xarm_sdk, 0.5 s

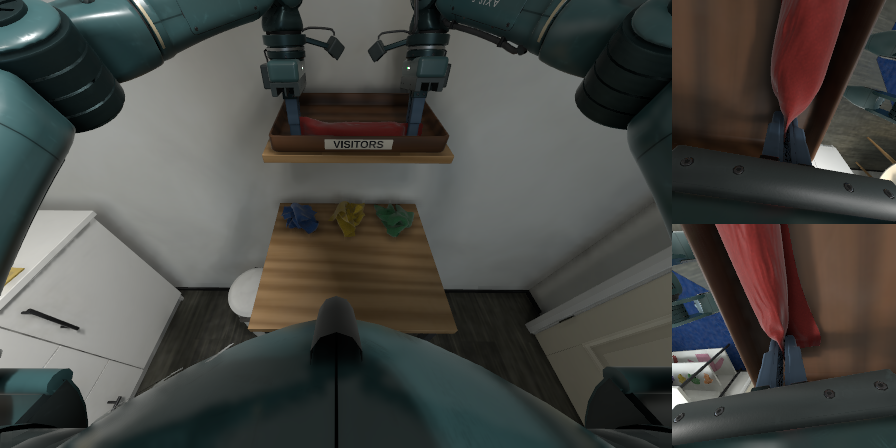R 559 -154 382, -24 0 -97, 97 -1 -24, 5. L 556 82 384, -12 -1 -99, -99 0 12, 4. Base. Head 0 48. Camera 108 0 597, 67 0 -74, 0 -100 0
right.set_servo_cartesian([558.8, -154.1, 382.4, -165.9, 0.0, 89.6])
right.set_gripper_position(36)
left.set_servo_cartesian([556.1, 82.1, 383.7, 172.9, -0.8, -89.6])
left.set_gripper_position(29)
base.move(0.0, 0.0, 0.0)
head.move(0.1, 48.0)

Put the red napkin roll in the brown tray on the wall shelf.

right.set_servo_cartesian([560.7, -153.1, 380.6, -158.1, 0.7, 89.5])
right.set_gripper_position(32)
left.set_servo_cartesian([558.7, 81.4, 382.9, 166.6, -0.6, -89.9])
left.set_gripper_position(15)
base.move(-0.2, -0.2, 0.0)
head.move(0.2, 47.9)
